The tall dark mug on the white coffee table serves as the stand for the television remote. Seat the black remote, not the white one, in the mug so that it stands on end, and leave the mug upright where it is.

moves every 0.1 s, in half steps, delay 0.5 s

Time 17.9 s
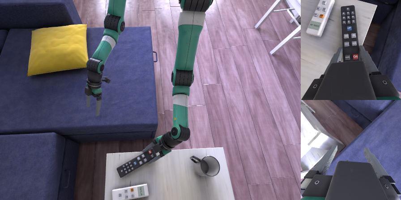C566 R427714327481579442430530564080e457654419 L499718269447579469452502588049e537657347

L591402483463522475500
L597404483465520473500
L601404481463520472500
L605408482463520472500
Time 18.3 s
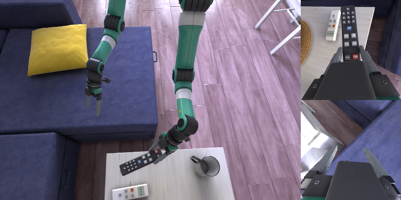C566 R427714327481579442430530564080e457654419 L507702268451578461464523590049e539660351

L605410482465520470500
L607414484466518469500
L605416482467516468500
L603420483469516466500
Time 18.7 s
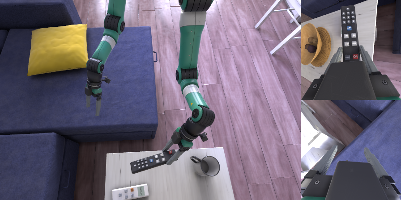C566 R427714327481579442430530564080e457654419 L521686265457576451480545587049e543660351

L601424484469516466500
L597426486469514463500
L591430486470512465500
L576440488474510466500
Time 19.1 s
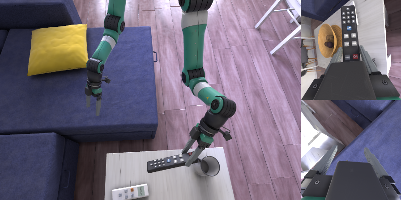C566 R427714327481579442430530564080e457654419 L538671263463572441499563577049e550658349

L560450490477512468500
L538468494480526457500
L520484496478544442500
L506494497475564420500
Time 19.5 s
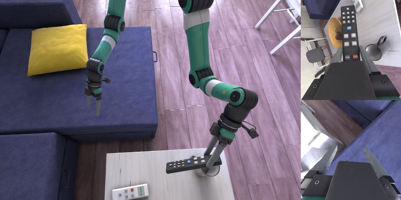C566 R427714327481579442430530564080e457654419 L555658260471567432519574564049e557654346

L501498499472578406500
L500500500470584397500
L500498500468586395500
L500500500472578406500
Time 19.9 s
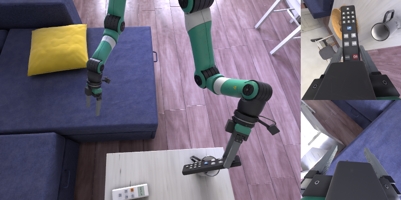C566 R427714327481579442430530564080e457654419 L566650259478562425540576552049e562652345

L499498499478564423500
L500500500487542452500
hold
L500500500497508492500
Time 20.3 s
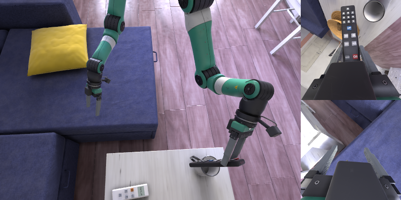C566 R427714327481579442430530564080e457654419 L567649258479562424586549517049e562651344

hold
hold
hold
L500508500
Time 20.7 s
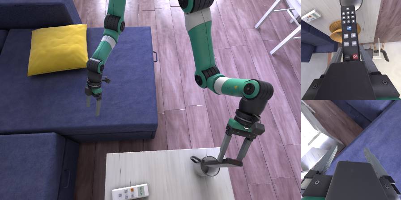C566 R427714327481579442430530564080e457654419 L567649258479561424597504476049e562652345

L500522500
L501550501
L501574501501498499500
L501596501
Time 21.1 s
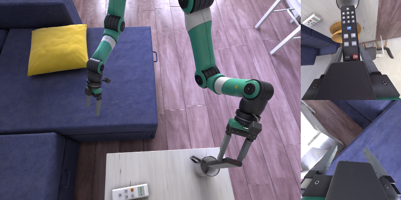C566 R427714327481579442430530564080e457654419 L567649258479561424596500473049e562652345

L500606500
L500606500500500500500
L499600501
L500588503
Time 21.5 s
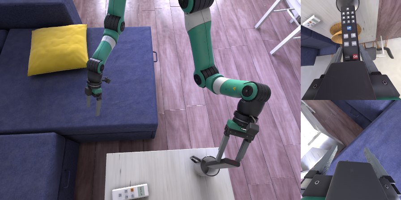C566 R427714327481579442430530564080e457654419 L567654258479561424596500473049e561653346

L501574501
L500554500
L500538500
L500524500
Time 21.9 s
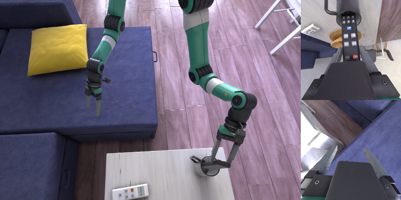C566 R427714327481579442430530564080e457654419 L567671258479562424596500473049e558659353

L500516500
L500510500
hold
hold
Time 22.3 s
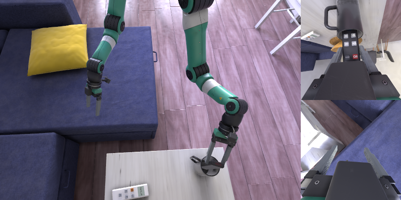C566 R427714327481579442430530564080e457654419 L567683258479562424596500473049e556662357

hold
L500502500500500500516
hold
hold
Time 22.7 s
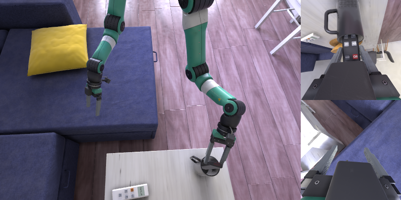C566 R427714327481579442430530564080e457654419 L567685258479562424596500473049e555662358

hold
L502496504500500500515
L503488511
L507470525
L512450543
L517430559
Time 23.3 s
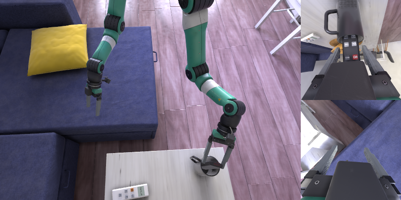C566 R427714327481579442430530564080e457654419 L567686258479562424596500473065e555662358

L520418573
L520414576
L519414574
L516428563
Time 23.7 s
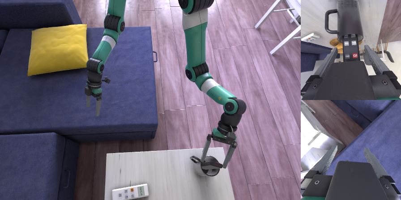C566 R427714327481579442430530564080e457654419 L568684260479562424596500473080e555662359

L513444548
L508466529
L505482515
hold
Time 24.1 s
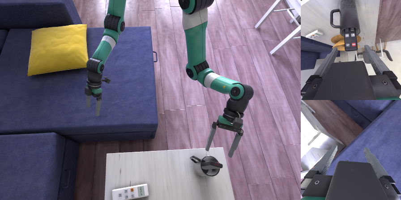C566 R427714327481579442430530564080e457654419 L571672270480561424597499474080e557663362

hold
hold
hold
hold
